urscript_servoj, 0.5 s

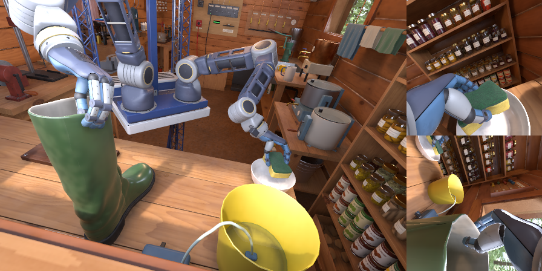R joints 51 19 18 95 55 41 -118, 715 -381 345, 42 -24 -88, 76 63 18, 7, tips 12 27 104, 18 46 106, 3 47 105, -11 48 102. L joints 37 68 69 109 52 -81 -31, 801 131 108, 47 -8 -88, -49 -85 -18, 46, tips 13 -8 105, 18 -66 106, 3 -67 106, -11 -70 103. Torso joints 617. Camera 1049 -410 526, -65 53 -55, 57 81 10
servoj([0.8950, 0.3233, 0.3082, 1.6637, 0.9580, 0.7180, -2.0554]) # right
rq_move(231) # right
set_thumb([0.012, 0.027, 0.104]) # right
set_index([0.018, 0.046, 0.106]) # right
set_middle([0.003, 0.047, 0.105]) # right
set_ring([-0.011, 0.048, 0.102]) # right
servoj([0.6434, 1.1824, 1.2001, 1.9093, 0.9040, -1.4108, -0.5357]) # left
rq_move(110) # left
set_thumb([0.013, -0.008, 0.105]) # left
set_index([0.018, -0.066, 0.106]) # left
set_middle([0.003, -0.067, 0.106]) # left
set_ring([-0.011, -0.070, 0.103]) # left
set_torso([0.617])

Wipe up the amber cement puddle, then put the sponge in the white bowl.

servoj([0.8967, 0.3235, 0.3096, 1.6677, 0.9622, 0.7151, -2.0609]) # right
rq_move(201) # right
set_thumb([0.012, 0.021, 0.104]) # right
set_index([0.018, 0.052, 0.106]) # right
set_middle([0.003, 0.053, 0.105]) # right
set_ring([-0.011, 0.053, 0.102]) # right
servoj([0.6032, 1.2948, 1.1072, 1.8919, 0.7831, -1.4172, -0.4564]) # left
rq_move(157) # left
set_thumb([0.012, -0.014, 0.104]) # left
set_index([0.018, -0.064, 0.106]) # left
set_middle([0.003, -0.065, 0.105]) # left
set_ring([-0.011, -0.069, 0.103]) # left
set_torso([0.618])
